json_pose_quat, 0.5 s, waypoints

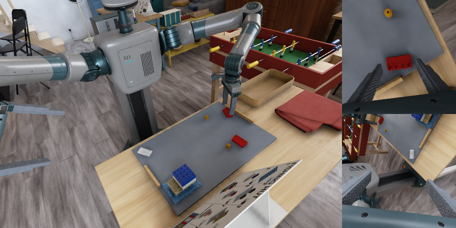R 510 -443 386, -33 66 -67, 23 -63 -74, 128. L 467 303 56, 0 0 -100, -91 42 0, 78. Camera 989 -353 732, -66 38 -65, 57 82 -10
{"right": {"position": [0.510, -0.443, 0.386], "rotation": [0.389, -0.898, -0.176, 0.107], "gripper": 0.128}, "left": {"position": [0.467, 0.303, 0.056], "rotation": [0.000, 0.541, -0.841, 0.000], "gripper": 0.078}}

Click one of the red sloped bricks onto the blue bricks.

{"left": {"position": [0.467, 0.304, 0.027]}}
